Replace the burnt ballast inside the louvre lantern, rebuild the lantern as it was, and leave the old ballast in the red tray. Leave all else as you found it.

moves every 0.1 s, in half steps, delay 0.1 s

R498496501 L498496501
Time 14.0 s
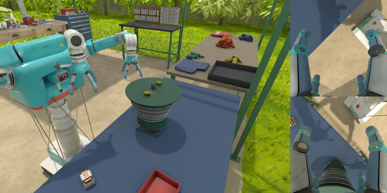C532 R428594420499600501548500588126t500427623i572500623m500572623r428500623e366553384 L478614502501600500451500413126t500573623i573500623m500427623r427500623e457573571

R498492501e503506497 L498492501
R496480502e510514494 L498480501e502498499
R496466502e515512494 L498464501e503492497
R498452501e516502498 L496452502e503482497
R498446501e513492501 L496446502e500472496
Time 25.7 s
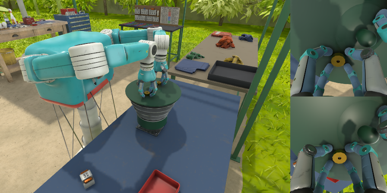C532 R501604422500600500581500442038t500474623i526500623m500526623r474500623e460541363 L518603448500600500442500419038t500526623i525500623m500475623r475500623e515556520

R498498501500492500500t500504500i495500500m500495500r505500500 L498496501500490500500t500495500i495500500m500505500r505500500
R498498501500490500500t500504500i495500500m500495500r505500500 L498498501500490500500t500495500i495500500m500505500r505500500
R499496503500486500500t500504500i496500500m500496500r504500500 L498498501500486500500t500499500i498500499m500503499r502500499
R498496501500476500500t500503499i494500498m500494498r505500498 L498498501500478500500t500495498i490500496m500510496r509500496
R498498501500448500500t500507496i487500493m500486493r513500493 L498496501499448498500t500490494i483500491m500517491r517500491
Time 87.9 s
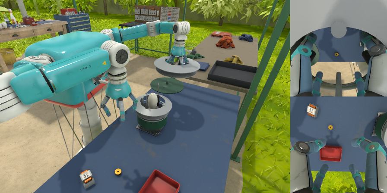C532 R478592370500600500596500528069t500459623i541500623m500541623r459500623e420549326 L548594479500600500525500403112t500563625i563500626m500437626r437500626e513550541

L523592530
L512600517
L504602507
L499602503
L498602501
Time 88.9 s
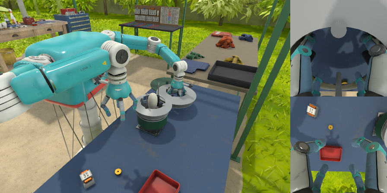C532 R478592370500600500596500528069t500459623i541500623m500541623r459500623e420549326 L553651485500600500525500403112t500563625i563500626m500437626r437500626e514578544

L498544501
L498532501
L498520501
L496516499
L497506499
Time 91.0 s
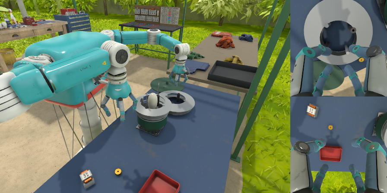C532 R477592370500600500596500528069t500459623i541500623m500541623r459500623e420549326 L552620485501600500455500411036t500530620i520500617m500480618r480500617e514565547

L480408477501598502500t500512503
L470414468500598500500m500486502
L460428454500596500500
L450444443500596500500r497500500
L442466433500598500500
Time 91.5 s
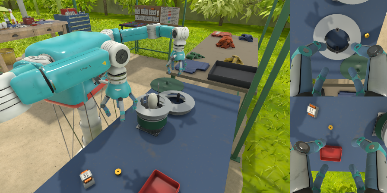C532 R477592370500600500596500528069t500459623i541500623m500541623r459500623e420549326 L545597476501600500402501482067t500540623i540500623m500460623r460500623e514555542

L440484427501596502500
L438494426501596502500
L436496426500596500500e500494441
L433498425498596501500
L433498423498588501500
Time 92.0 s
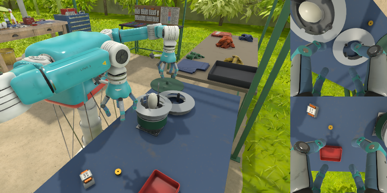C532 R477592370500600500596500528069t500459623i541500623m500541623r459500623e420549326 L528595456500600500426500567067t500540623i540500623m500460623r459500623e515553528

L434498423500570500500
L438496428500548500500
L448496439500526500500
L460498456
L477498476
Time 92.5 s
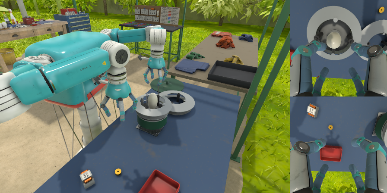C532 R477592370500600500596500528069t500459623i541500623m500541623r459500623e420549326 L512595437500600500466500594067t500540623i540500623m500460623r459500623e512552509

hold
hold
hold
hold
L498518501500508500500
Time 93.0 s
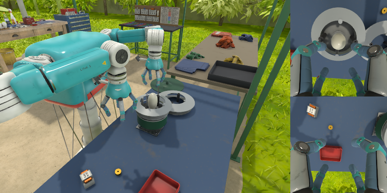C532 R477592370500600500596500528069t500459623i541500623m500541623r459500623e420549326 L510595435500600500466500594067t500540623i540500623m500460623r459500623e511552506

L498540501500516500500
L498556501498524501500
L498560501498530501500
L496560501500524500500
L498554501500512500500
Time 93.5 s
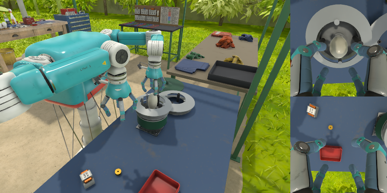C532 R477592370500600500596500528069t500459623i541500623m500541623r459500623e420549326 L510608435500600500485500599067t500540623i540500623m500459623r459500623e512559507

L498550501
L498548501
L498542501
L498532501
L498518501
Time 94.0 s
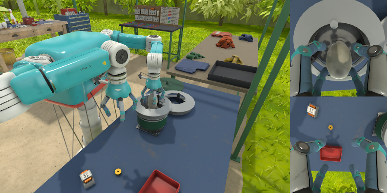C532 R477592370500600500596500528069t500459623i541500623m500541623r459500623e420549326 L510622435500600500488500599067t500540623i540500623m500459623r459500623e512567507

hold
hold
hold
L498496501500498500500t500492500i492500500m500508500r508500500
L498498501500494500500t500488500i488500500m500512500r512500500
L498498501499492498500t500489500i489500500m500511500r512500500
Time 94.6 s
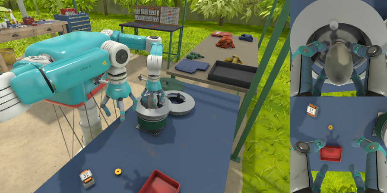C532 R477592370500600500596500528069t500459623i541500623m500541623r459500623e420549326 L510623435500600500486500599060t500536623i537500623m500463623r463500623e512568507

L498498501499490498500t500492498i488500497m500512497r512500497
L500496500500486500500t500482493i475500489m500525489r525500490
L500496500500476500500t500471485i463500477m500538476r537500478
L498496501500444500500t500469482i461500474m500540473r538500475
L498494501500412500500m500539474
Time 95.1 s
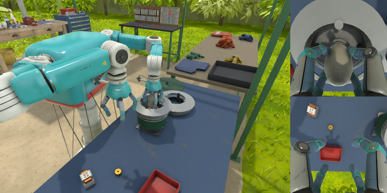C532 R477592370500600500596500528069t500459623i541500623m500541623r459500623e420549326 L510624435500600500469500595045t500530622i528500622m500471622r473500622e512569507

L497494499500398500500t500470483
L497494499500394500500
L498494501499396498500i462500475m500539475
L498494501499394498500
L498494501500394500500
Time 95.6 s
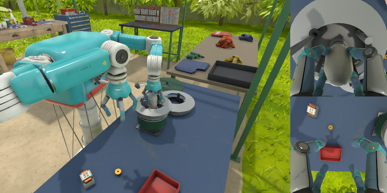C532 R478592370500600500596500528069t500459623i541500623m500541623r459500623e420549326 L510624435500600500405500530044t500529622i528500622m500471622r473500622e512569507

L498494501500394500500
L498494501502394499500
L498494501502394499500
L498494501499396498500
L498494501499396498500
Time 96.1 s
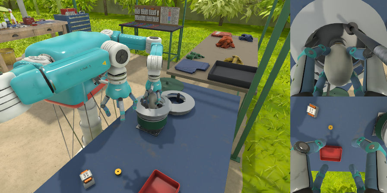C532 R478592370500600500596500528069t500459623i541500623m500541623r459500623e420549326 L510623435500600500423500436044t500529622i528500622m500471622r473500622e512569507

L498494501502396499500e499506496
L498494501502394499500
L498494501502394499500
L498494501500396500500
L498494501500396500500
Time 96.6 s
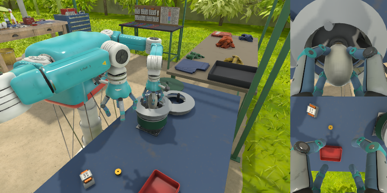C532 R477592370500600500596500528069t500459623i541500623m500541623r459500623e420549326 L510623434500600500511500401044t500529622i528500622m500471622r473500622e512570507

L498494501502396499500
L498494501502396499500
L498494501500396500500
L498494501500394500500e499508498
L498494501500394500500
